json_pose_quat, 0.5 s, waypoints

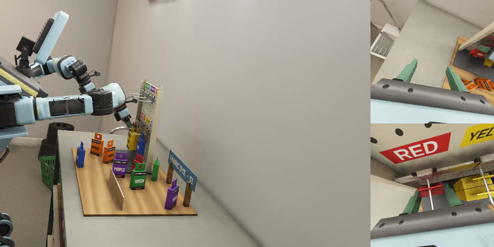R 652 -7 990, 57 -8 -82, -13 -99 1, 55. L 516 214 1069, 57 3 -82, 5 -100 0, 72. Base. Camera -9 -1672 1420, 49 85 -19, 87 -46 17
{"right": {"position": [0.652, -0.007, 0.990], "rotation": [0.023, 0.951, -0.062, 0.302], "gripper": 0.055}, "left": {"position": [0.516, 0.214, 1.069], "rotation": [0.008, -0.954, -0.022, -0.299], "gripper": 0.072}, "base": [0.000, 0.000, 0.000]}

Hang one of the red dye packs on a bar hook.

{"right": {"position": [0.652, -0.007, 0.989], "rotation": [0.022, 0.951, -0.063, 0.303], "gripper": 0.068}}
